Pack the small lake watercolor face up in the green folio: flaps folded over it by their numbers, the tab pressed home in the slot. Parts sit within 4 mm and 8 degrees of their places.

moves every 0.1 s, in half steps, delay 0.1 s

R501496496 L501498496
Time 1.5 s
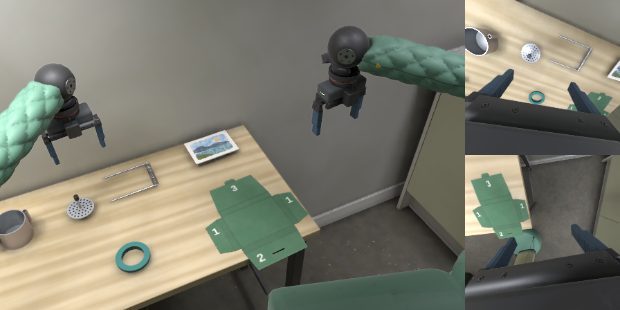C544 R561685467500600500586500551110e678652423 L398701461500600500586500551110e370662338

B495500500
R498496498 L500496498 B482500500
B467500500
B455500500
R504490486 B449499501
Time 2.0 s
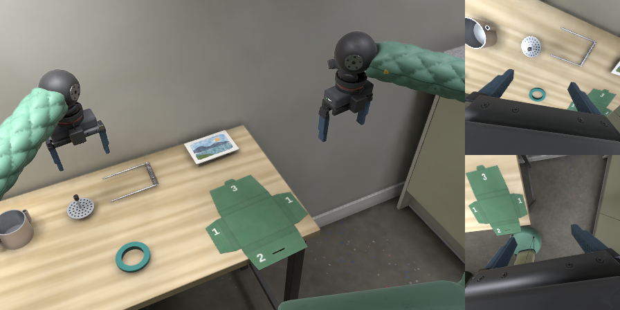C544 R566686459500600499586500550110e682652416 L403702454500600499586500550110e374661332

B452499501
B463500500
B478500499
hold
hold
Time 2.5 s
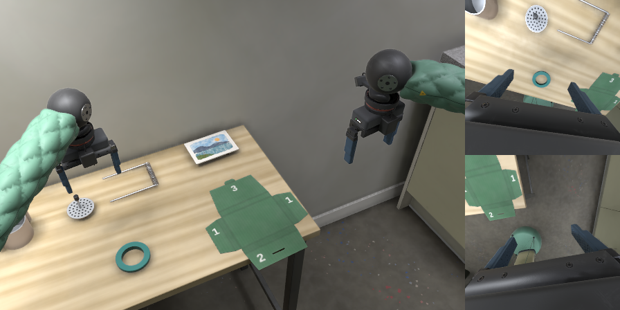C544 R576685442500600500586500551110e692652399 L413700437500600500586500551110e385662315

hold
hold
hold
hold
R498498500
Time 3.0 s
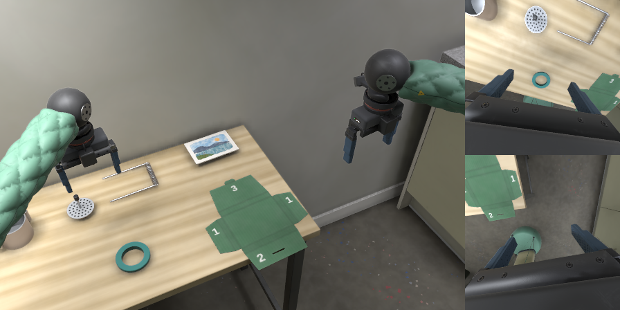C544 R576685442500600500586500551110e693652398 L413700437500600500586500551110e385661314

hold
hold
hold
R481502507500508500500 L518500490500500500493
R458512524500518500500 L534508487500500500482
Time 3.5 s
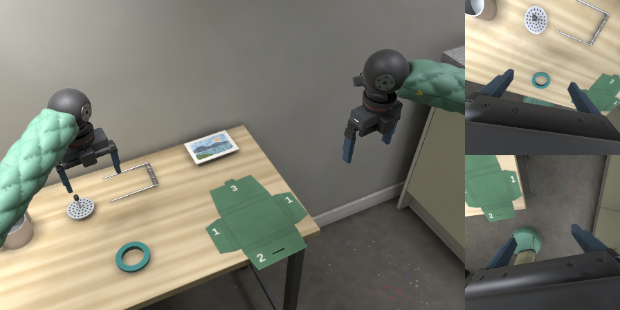C544 R575686443500600500587500550110e692652398 L413701437500600500586500551110e385662314

R438522539500528500500 L549516485500502500500
R424528548502534500500e423456545 L557520482500502500485
R420528551502536500500e412454548 L566520479
R422526551502536500500e410462548 L566520477500500500489
R422526551502536500500e408470547 L568518478500502500500
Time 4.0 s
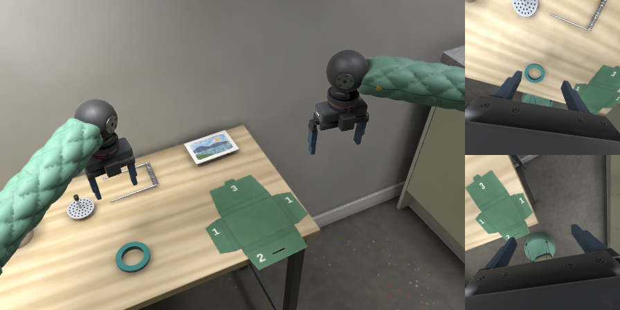C544 R557693455500600500597500524110e677643407 L427706433499600500587501550070e384663314

R420528551502536500500e402474548 L568518480500502500488
R420528551502536502500e403480544 L563520481
R418528551502536502500e399484544 L566520479500502500489
R420528551500534500500e397492542 L564520479
R420526551500536500500e393496541 L566518479500502500488
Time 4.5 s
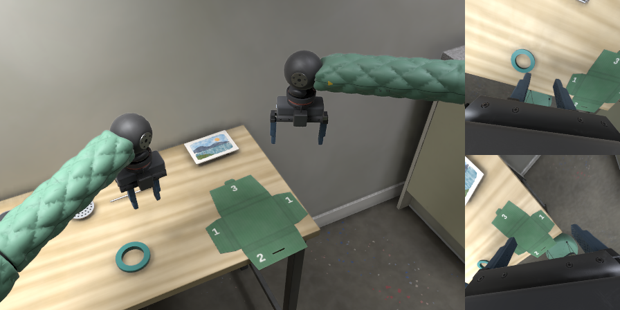C544 R536701470500600500600500491110e655636417 L445712428499600500588501548046e386665317

R422528551502536500500e394500537 L566520479
R420526551502536500500e392504535 L566518479500502498489
R422526551502536500500e390512532 L564518479
R422526551502534502500e390516530 L562518479500500500490
R422528551502534500500 L563520481
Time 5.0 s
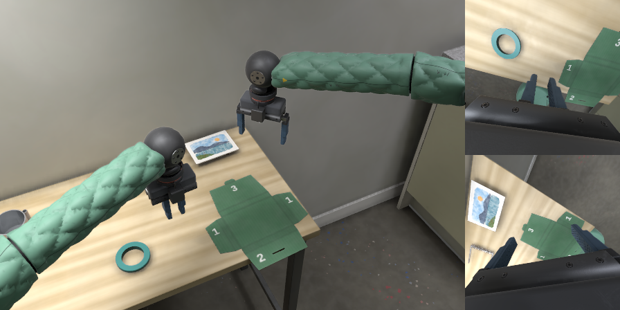C544 R515710484501600499591499458110e629634426 L463718424499600500588501547014e388667321

R422528551502536500500 L561522483500502500495
R422528549502536500500 L553528483
R424530550502536500500e382538517 L547532485500502500494e517518525
R430534550502536500500e385542514 L538536487
R438540550502534500500e391552512 L532538490
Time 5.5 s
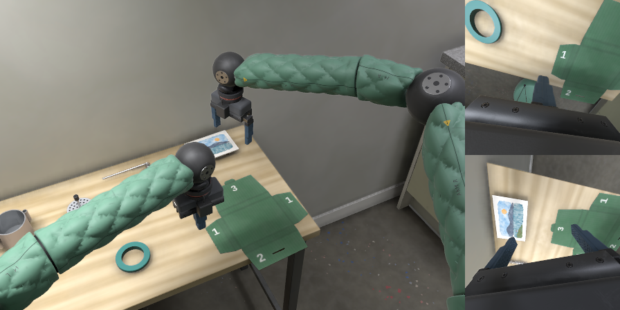C544 R494719499501600499572499431110e602639431 L477726420498600499589502546000e392669327

R453546548502532502500e403558512 L521544495
R463552543502532502500e416564510 L512550498
R474550537502528500500e432574512 L507548497
R486542528502522500500e449578515 L502536498
R493530519502514500500 L500524498
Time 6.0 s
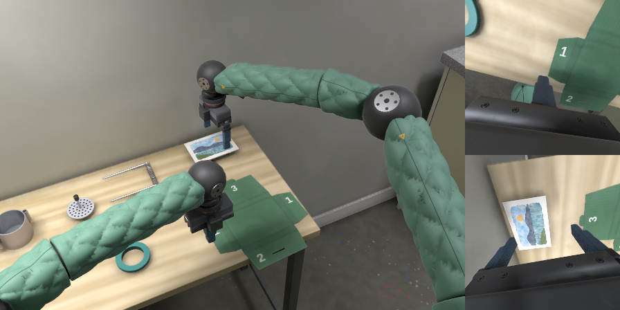C544 R483733511500600499550499414110e583650433 L482739420498600499589502546000e394675330

R496518512502510500500 L500516498
R495504503 L500506498
R498500500
R500498498500500500500 L500498498
R500498498
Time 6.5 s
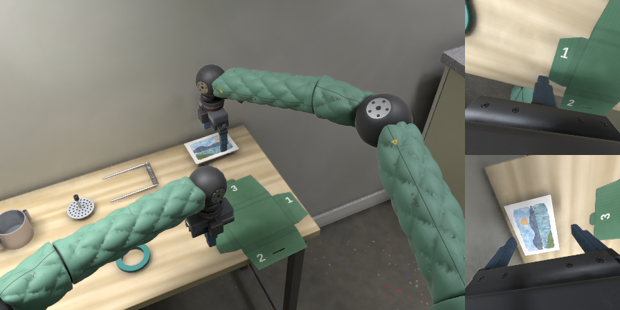C544 R482737513500600500545500411110e580656434 L482743420498600499589502546000e394677330

hold
hold
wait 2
R501494496 L499496496
R501492494 L499494494
hold
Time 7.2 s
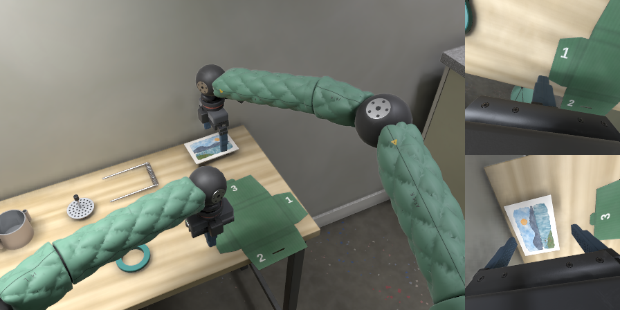C544 R482737513500600500545500411110e580656434 L482743419498600499589502546000e394677330

hold
R501496496
hold
R500496498
R497504506
R494514513500502498500
R491522517
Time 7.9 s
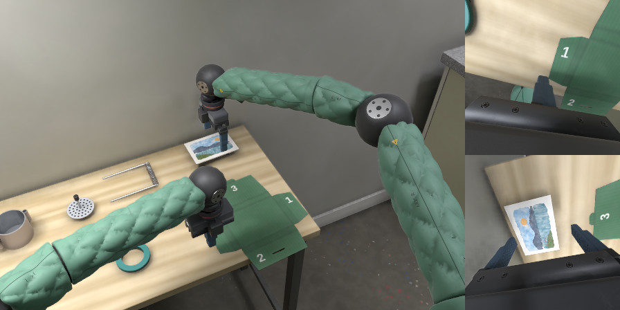C544 R482737514500600500545500411110e580657434 L482742419498600499589502546000e394677330

R491522517
R496520512
R497520504
R498518500
R500520498
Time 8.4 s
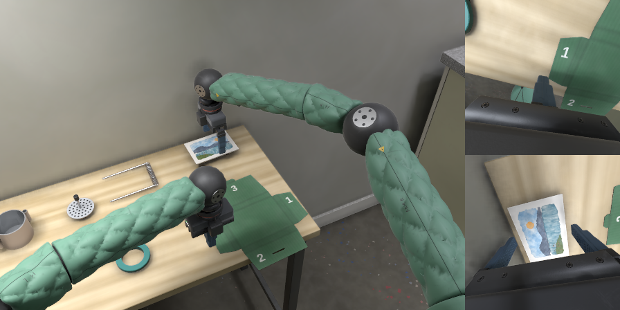C544 R480744518501600500544499410110e574663434 L482743419498600499589502546000e394677330

R501520496
R501518496
hold
hold
R501494496502500500491
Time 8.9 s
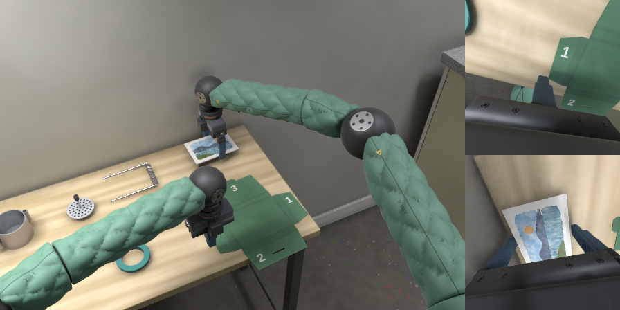C544 R480749518501600500544499410110e574666435 L482743419498600499589502546000e394677330

R501496496
hold
hold
hold
hold
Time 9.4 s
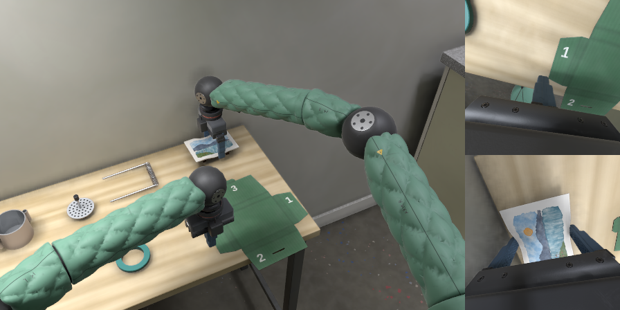C544 R480749518500600500544500410101e574665435 L482743419498600499589502546000e394677330

hold
hold
R500478498
R503462492
R513458468
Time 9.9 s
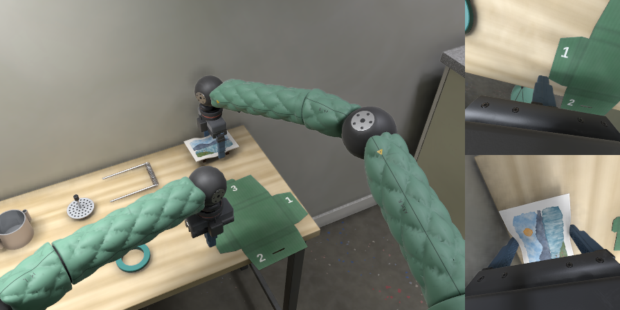C544 R480748518501600500544500410101e574665435 L482743419498600499589502546000e394677330

R527468441
R540478421e560468503
R544490405498498500500e567470500
R545496399e567474498
R547500398e565482497
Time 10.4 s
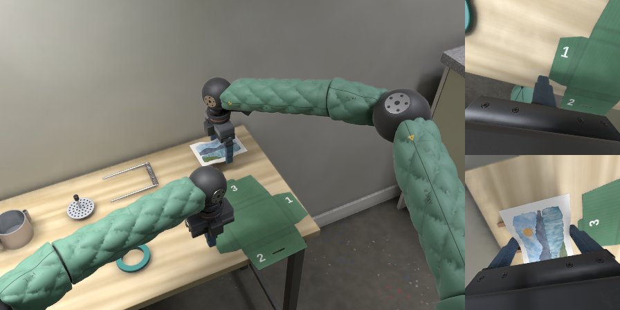C544 R488741502500600501545501411101e592653435 L482742419498600499589502546000e394677330

R547498398
R548496396e573510501
R547496398498498502500e568518502
R549498398
R547496398
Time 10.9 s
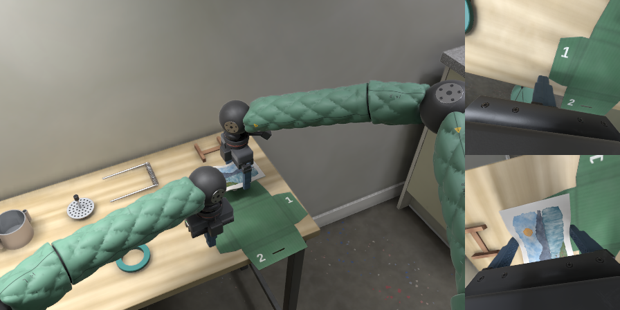C544 R500742476500600500545500411101e615648433 L482742419498600499589502546000e394677330

R545498397
R543500401e540496492
R542506409e531498492
R530514436e516506498
R515526464
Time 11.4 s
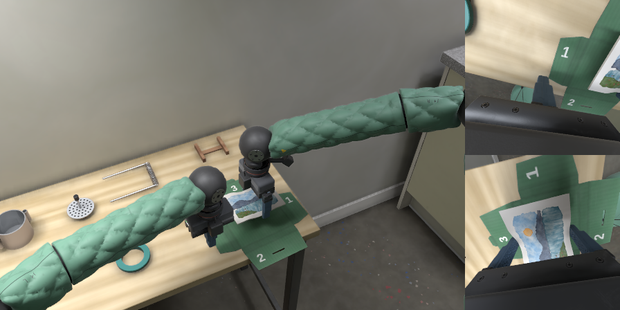C544 R512742450499600500546500411101e631645429 L482742419498600499589502546000e394677330

R504526484500498500500
R501520494
R501510496
Re493526509
hold
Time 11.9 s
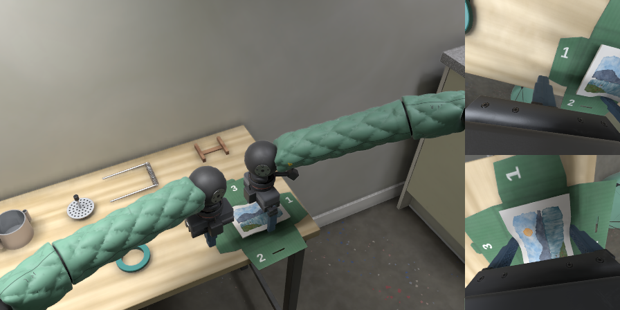C544 R514748446499600500547500411101e632647430 L482743419498600499589502546000e394677330

hold
hold
R498498498
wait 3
R500498500
hold
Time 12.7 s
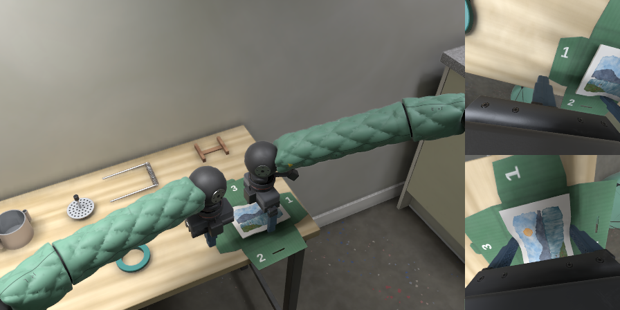C544 R514748446499600500547500411101e633649430 L482743419498600499589502546000e394677330

hold
hold
R499502496 L500518500
R499506496 L502538502
R500512498500500498500 L502542500
R500512500 L500536498
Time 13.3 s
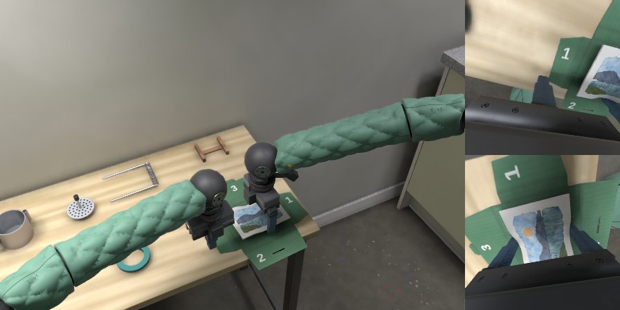C544 R514750446499600500547500411101e632649430 L482747420498600499589502546000e394680331

R498508498 L500524498
R499504496500500500509 L500514498
L500506498e503506505
hold
hold
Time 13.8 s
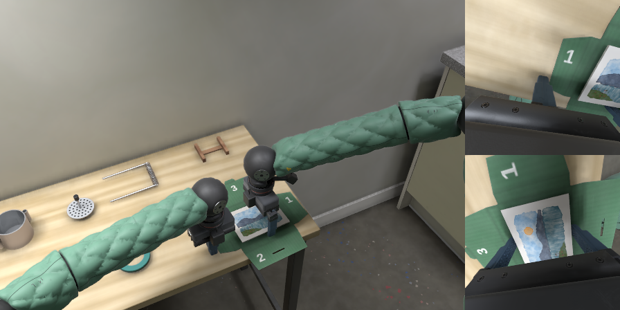C544 R514752446500600500546500411110e631651431 L482753420498600500589502546000e394683331

hold
R500506498
R500514498
R500516498
hold
hold
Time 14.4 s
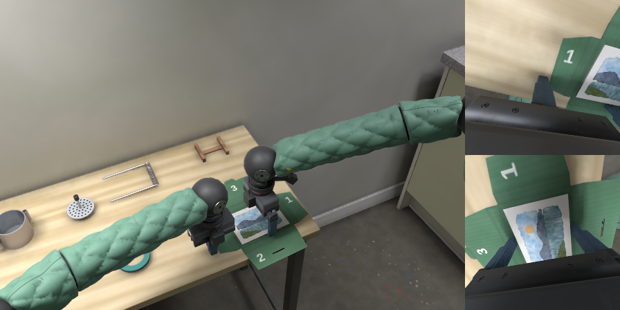C544 R514753446500600500546500411110e631651431 L482753420498600500589502546000e395683332

L506502501
L510500503
L512500504
L508500503
L504498501
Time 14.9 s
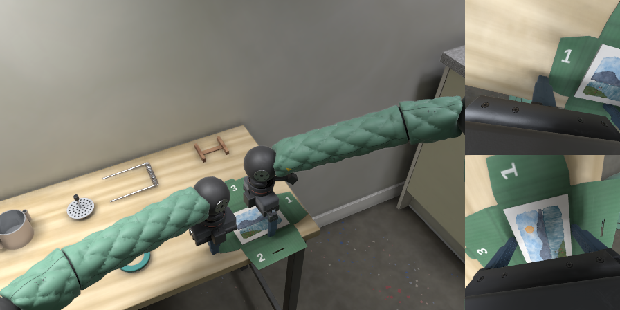C544 R514753446500600500546500411110e631651431 L483753421498600499589502546000e396683333

L504494501
L504488501
L504480501
L508474503
L512472504501500496500
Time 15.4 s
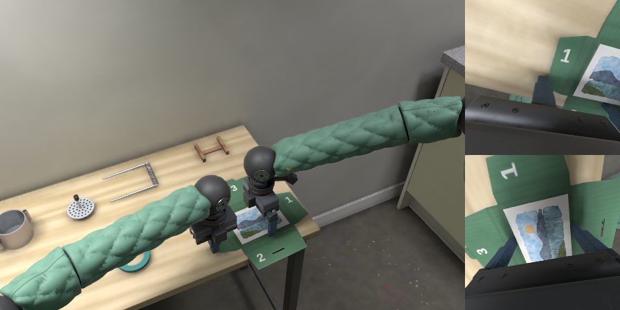C544 R514753446500600500546500411110e631651431 L484751421498600499589502546000e396682333

L515474506505500491500
L517478509508500485500
L521484509514500476500
L525492512517500468500
L525504512519500464500e476560470
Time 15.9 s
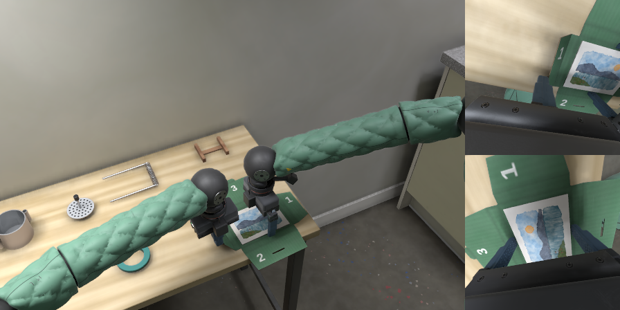C544 R514753446500600500546500411110e631651431 L487745423508600504588491546000e394683331

L527510512519500464500e478562471
L519516509516500470500
L514524504511500477500
L504518501
L499518496500500500500
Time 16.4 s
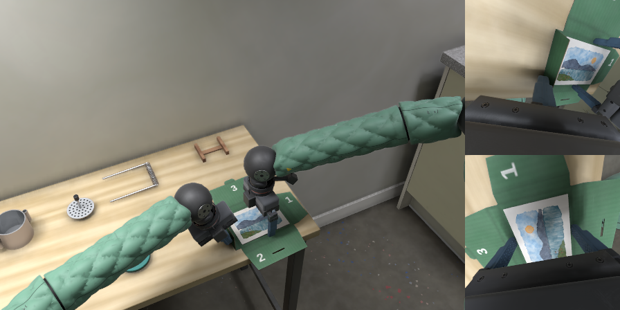C544 R514753446500600500546500411110e631651431 L493749426534592518582461543000e388697323

L493520493495500509500
L491518495492500515500
L494512497491500517500
L496512497491500517500
L502510500492500515500
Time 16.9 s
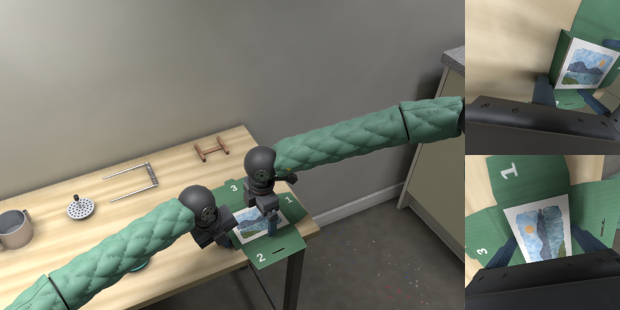C544 R514753446500600500546500411110e631651431 L492752425528595515584469544000e390696326

L506508501492500513500
L506506503
L506502501
L506498501500500500500
L508494503
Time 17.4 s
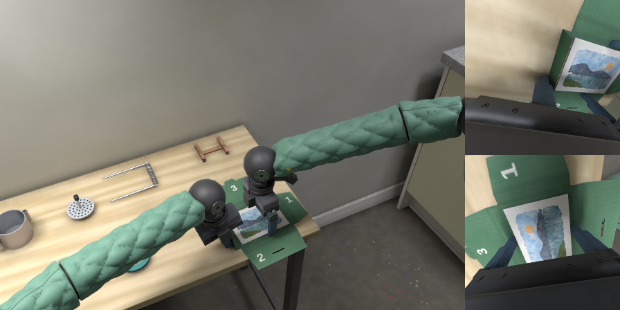C544 R514753446500600500546500411110e631651431 L492752425519598510586479546000e394692330

L510488503502500498500e503498505
L512486504503500494500e502500502
L515490506505500491500
L517494507508500487500
L515502506508500485500
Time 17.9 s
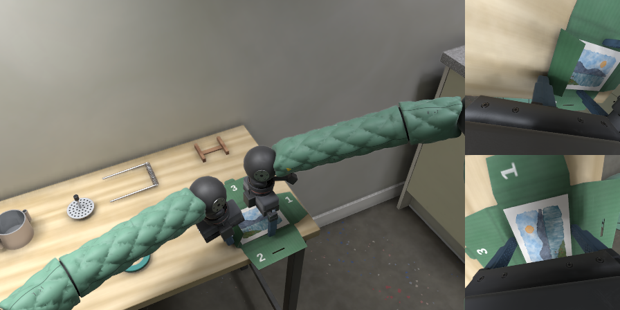C544 R514753446500600500547500411110e631651431 L494750426521597511586476545000e394691331

L515508506508500485500
L515510506508500487500
L512512504505500491500
L506510501503500494500
L502508498
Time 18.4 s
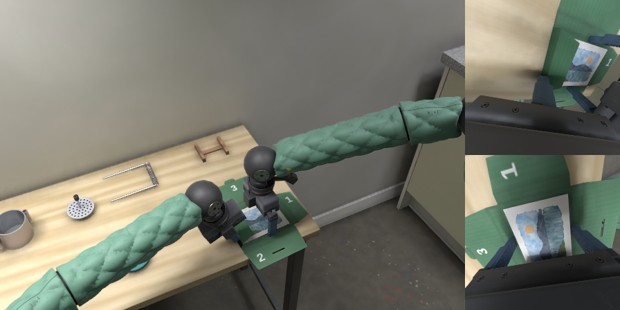C544 R514753446500600500547500411110e631651431 L498750428533593518582463543000e392697328

hold
L498504498
hold
hold
hold
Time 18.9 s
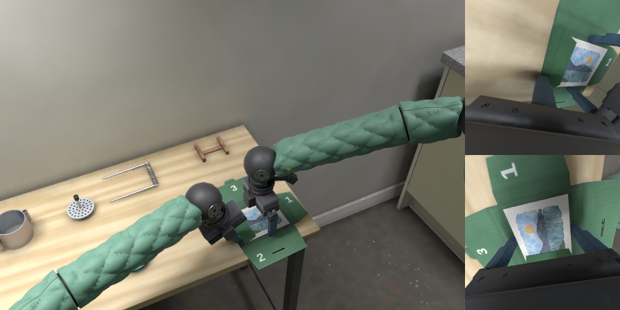C544 R514753446500600500547500411110e631651431 L498751428534592518582462543000e392698328

hold
L491492495498500502500
R500512498 L481484489497500504500
R506496499 L470474484499500504500
R516478504 L463466478497500506500
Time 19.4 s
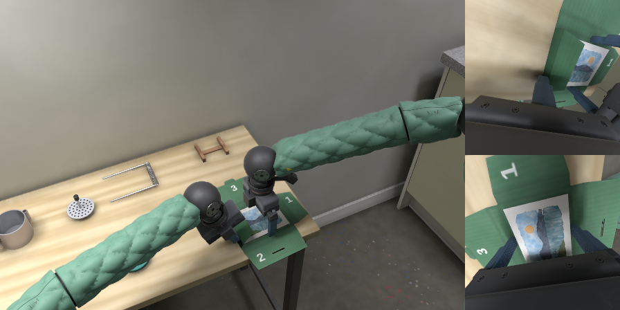C544 R514753446500600500547500411110e631651431 L496750428532593517582464543000e391697327

R544464517e538494489 L469444479494500513500e498452500
R575462527500498500460e563498483 L483430489487500520540
R592472534500490500460e579530483 L497442518477504519540
R594482538500482498460e581554486 L509468546468506511540
R589494541500476498460e569546484 L516488569465504505540
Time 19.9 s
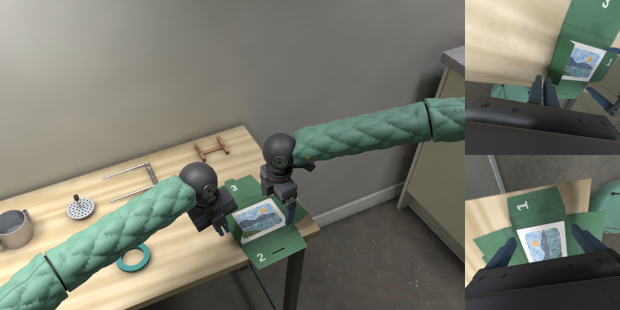C544 R528746452500600500549500413104e647652427 L490737426521597507586478545017e393684330

R579500538500474498460 L523496576465504501540
R561510525501478496460 L531500581468502499540
R538518514503486496469 L536502584472502500532
R520524505502492498500 L538510586472502500500
R506526499 L539522580474502498500
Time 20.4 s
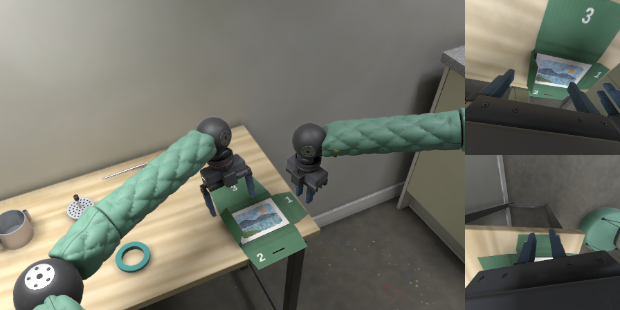C544 R547748461502600500565499424026e662660422 L497736447519595476588494547110e418683353

R500520498 L528550555484500500500e610534561
R498510498e482504510 L514572528494500501500
R497502495 L505562509
R497500495 L500538500
L500526498
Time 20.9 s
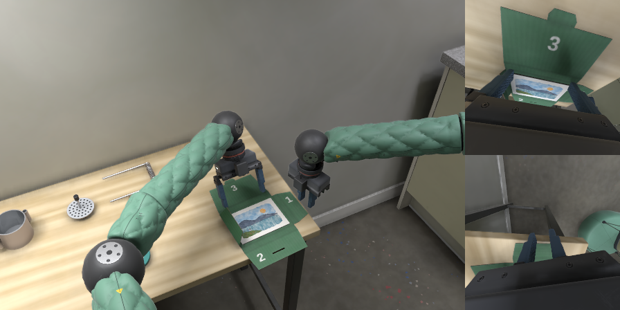C544 R548753461502600501566499425026e662661422 L504749461520590462589500546110e440690366

L500520498
L502514498
hold
hold
R494502497
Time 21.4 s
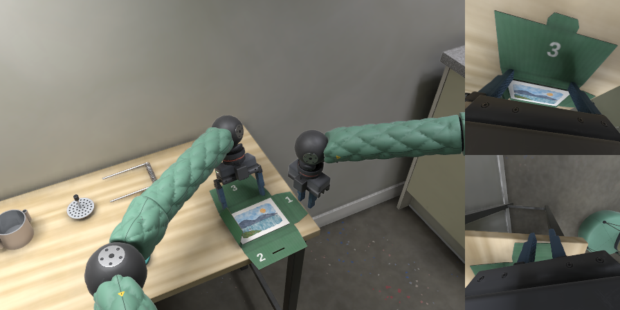C544 R548753461502600501566499425026e662661422 L504751461520591463589500546110e441692366

R489502494
R489502492
hold
R495500495
R495496495
R495490495
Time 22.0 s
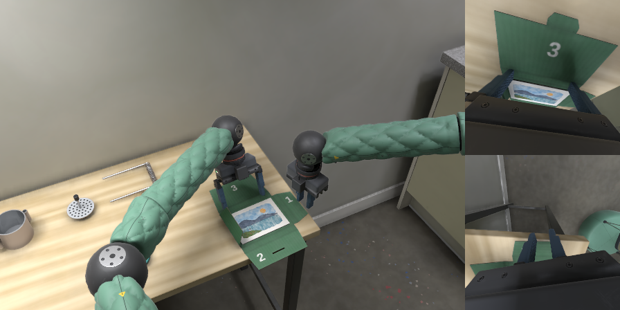C544 R547753460503600501566499425026e661661423 L504751461520591462589500546110e441692366

R495482495
R491474493
R489472490500500502500
R484474488497508508500
R478478485492516513500
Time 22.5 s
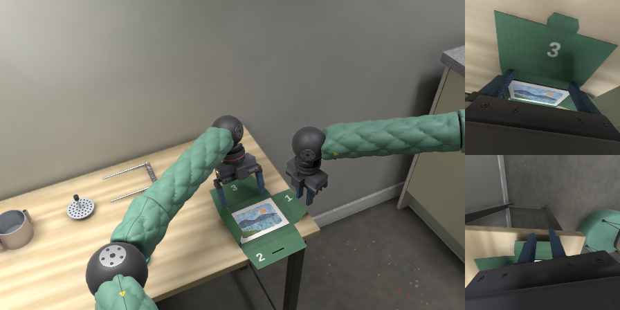C544 R546748460502600501565499424026e661660423 L504751461519591462589500546110e441692366

R476484482487518520500 L503514496
R474492482486520526500e515520496
R472502482487522522500
R472506482488522512500
R480514485 L501514496
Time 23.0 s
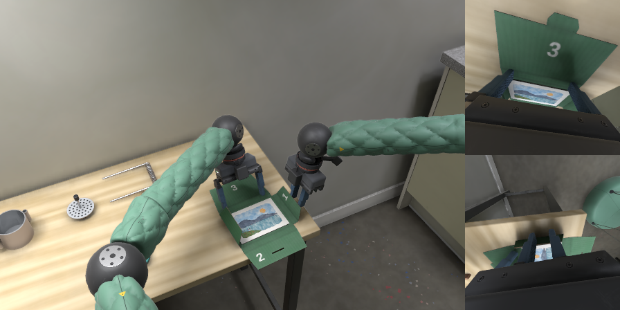C544 R540746456484598492550501413026e665662421 L504751461519591462589500546110e441692366

R489522490501504496500
R498526498508500489500
R500528500511500481500
R500516498511500481500
R498504498509500483500
